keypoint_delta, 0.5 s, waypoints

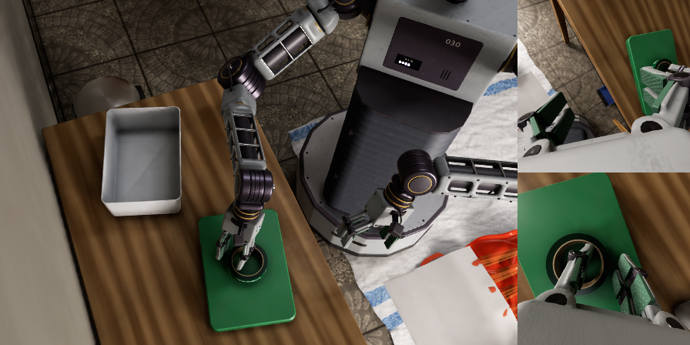R 7 1307 498, -17 92 -35, -89 1 46, 44. L 311 1209 500, -32 90 -30, -92 -37 -14, 112. Camera 1362, 5 87 49, 100 -5 0

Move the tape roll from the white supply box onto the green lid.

R501466499505503502497502507 L500500500
